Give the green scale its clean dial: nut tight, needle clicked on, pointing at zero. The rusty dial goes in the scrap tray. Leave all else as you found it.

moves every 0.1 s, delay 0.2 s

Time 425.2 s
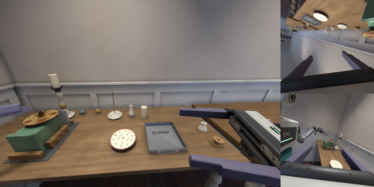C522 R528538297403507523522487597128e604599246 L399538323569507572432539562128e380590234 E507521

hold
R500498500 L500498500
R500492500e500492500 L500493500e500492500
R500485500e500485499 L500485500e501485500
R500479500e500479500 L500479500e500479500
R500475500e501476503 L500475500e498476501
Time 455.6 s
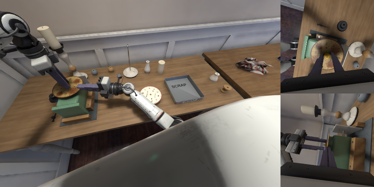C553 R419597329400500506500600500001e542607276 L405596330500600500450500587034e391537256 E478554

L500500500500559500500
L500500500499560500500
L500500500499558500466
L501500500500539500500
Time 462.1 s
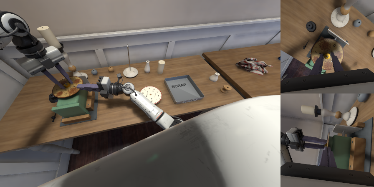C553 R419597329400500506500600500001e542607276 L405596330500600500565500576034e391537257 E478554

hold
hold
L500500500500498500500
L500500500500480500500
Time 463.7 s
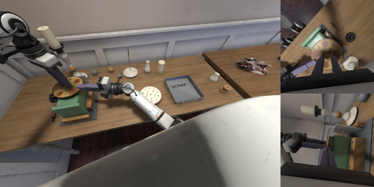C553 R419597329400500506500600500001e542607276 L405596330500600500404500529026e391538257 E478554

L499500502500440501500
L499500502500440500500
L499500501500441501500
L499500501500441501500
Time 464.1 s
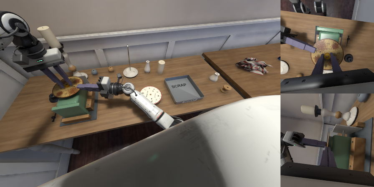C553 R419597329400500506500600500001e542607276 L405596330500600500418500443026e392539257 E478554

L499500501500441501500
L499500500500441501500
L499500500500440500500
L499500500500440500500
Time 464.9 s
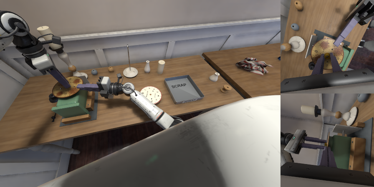C553 R419597329400500506500600500001e542607276 L405595330500600500573500432026e392541257 E478554

hold
L500500499500500500510
L500500499500500500509
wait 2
L500500500
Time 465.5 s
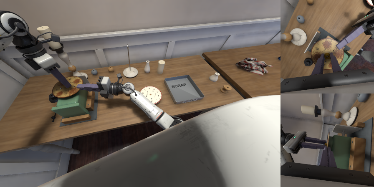C553 R419597329400500506500600500001e542607276 L405595330501600500582500442026e392541257 E478554

hold
L500500500500509500500
L500500500500532500500
L500500500500551500500
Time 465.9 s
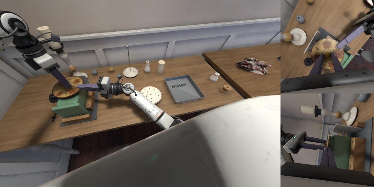C553 R419597329400500506500600500001e542607276 L405596330500600500582500442035e392541257 E478554

L500500500500558500500
L500500500500559500500
L500500501500560500500
L500499501500560500500
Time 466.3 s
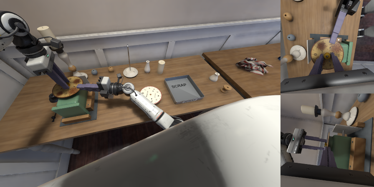C553 R419597329400500506500600500001e542607276 L405596330500600500530499404035e392540257 E478554

L500499500500559500500
L500500500500559500500
L500501500500559500500
L500500500500559500500
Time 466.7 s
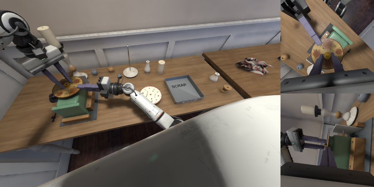C553 R419597329400500506500600500001e542607276 L405595330500600500443499418035e392539257 E478554

L500500500500559499500
L500500500500559499500
L500500500500559500500
L500500500500559500500
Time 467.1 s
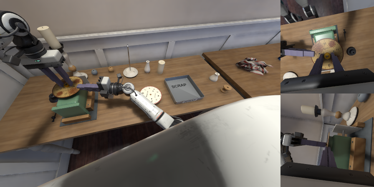C553 R419597329400500506500600500001e542607276 L405596330500600500400500493035e392538257 E478554

L500500500500559500500
L500500500500559500500
L500500500500560500500
L500500500500560500500
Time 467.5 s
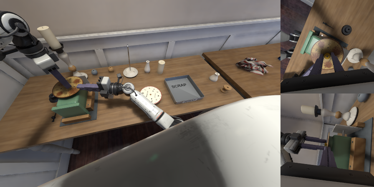C553 R419597329400500506500600500001e542607276 L405596330500600500432500573035e391538257 E478554

L500500500500559500500
L500500500499559500500
L500500500499559500500
L500500500500550500466
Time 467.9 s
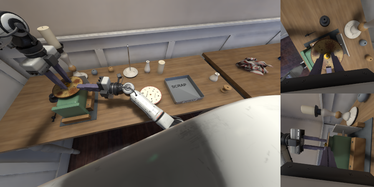C553 R419597329400500506500600500001e542607276 L405596330500600501516499599035e391537256 E478554

L500500500500527500500
hold
hold
hold
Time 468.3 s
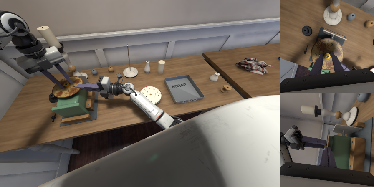C553 R419597329400500506500600500001e542607276 L405596330500600500574500567035e391537256 E478554

L500500500
L500500500500491500500
L500500500500468500500
L500500500500449500500
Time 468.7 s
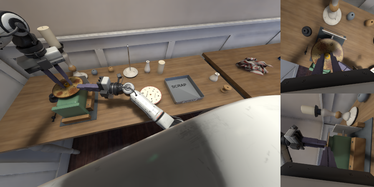C553 R419597329400500506500600500001e542607276 L405596330500600500575500567026e392537257 E478554

L500500500501442500500
L500500500501441500500
L500500500500440500500
L500500500500440500500
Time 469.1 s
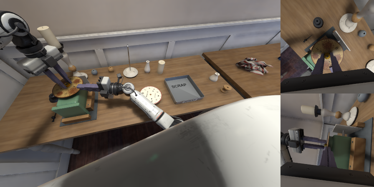C553 R419597329400500506500600500001e542607276 L405596330500600500519500598026e391537256 E478554

L500500500500441500500
L500500500500441500500
L500500500501441500500
L500500500500441500500
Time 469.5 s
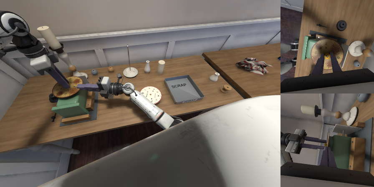C553 R419597329400500506500600500001e542607276 L405595330500600500435500576026e392538257 E478554

L500500500500441500500
L500500500500441501500
L500500500500440500500
L500500500500440500500
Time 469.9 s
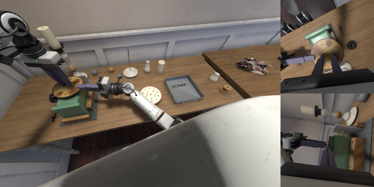C553 R419597329400500506500600500001e542607276 L405595330500600500400500496026e392538257 E478554

L500500500500441501500
L500500500500441500500
L500500500500441500500
L500500500500441500500
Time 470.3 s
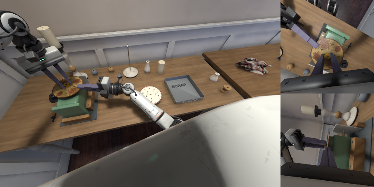C553 R419597329400500506500600500001e542607276 L405595330500600500441500419026e392539257 E478554

L500500500500441500500e500498501
L500500500500440500500
L500500500500440500500
L500500500500450500500
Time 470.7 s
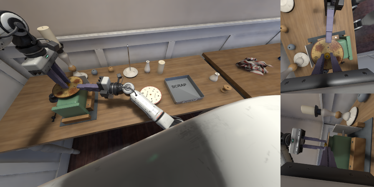C553 R419597329400500506500600500001e542607276 L405595330500600500526500403026e392539257 E478554

L500500500500473500500
hold
hold
L500500500500500500510
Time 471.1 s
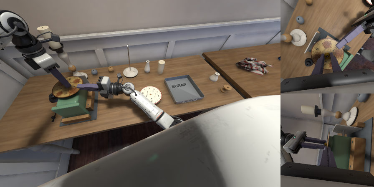C553 R419597329400500506500600500001e542607276 L405595330500600500581500442026e392540257 E478554

L500500500500500500509
hold
hold
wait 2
L500500500500502500500
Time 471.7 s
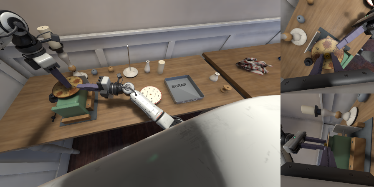C553 R419597329400500506500600500001e542607276 L405595330500600500582500443035e392540257 E478554

L500500500500520500500
L500500500500542500500
L500500500500554500500
L499500500500557500500
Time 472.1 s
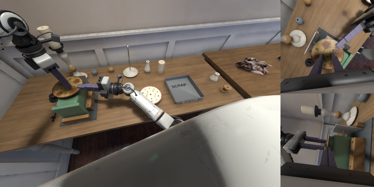C553 R419597329400500506500600500001e542607276 L405595330500600500574500433035e392539257 E478554

L500500500500557500500
L500500500500557500500
L500500500500558500500
L500500500500558500500
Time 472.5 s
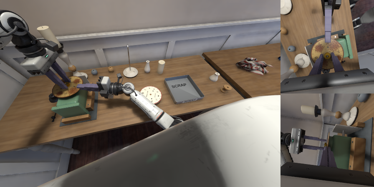C553 R419597329400500506500600500001e542607276 L405595330500600500499500400035e392539257 E478554

L500500500500557500500
L500500500500557500500
L500500500500557500500
L500500500500557500500
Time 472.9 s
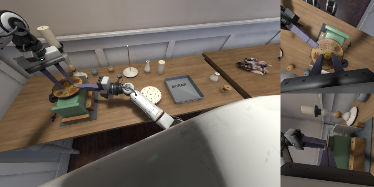C553 R419597329400500506500600500001e542607276 L405595330500600500423500436035e392538257 E478554

L500500500500557500500
L500500500500558500500
L500500500500558500500
L500500500500557499500
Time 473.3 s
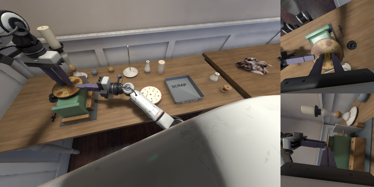C553 R419597329400500506500600500001e542607276 L405595330500600500402500517035e392537257 E478554

L500500500500557499500
L500500500500557500500
L500500500500557501500
L500500500500557500500
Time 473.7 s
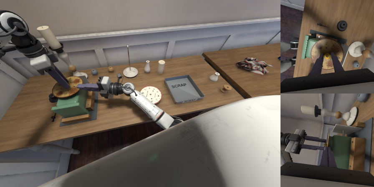C553 R419597329400500506500600500001e542607276 L405595330500600500450500587035e391537256 E478554

L500500500500558500500
L500500500500558500500
L500500500500557500500
L500500500500557500500
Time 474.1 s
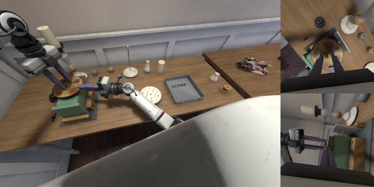C553 R419597329400500506500600500001e542607276 L405595330500600501534499594035e391536256 E478554

L500500500500557501500
L500500500500556501500
L500500500499538500500
L500500500499515500500
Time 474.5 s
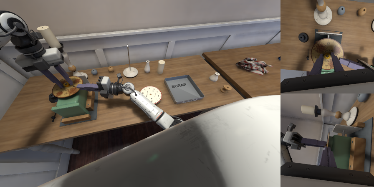C553 R419597329400500506500600500001e542607276 L405595330500600500594500535035e391536256 E478554

hold
hold
L500500500500499500466
hold
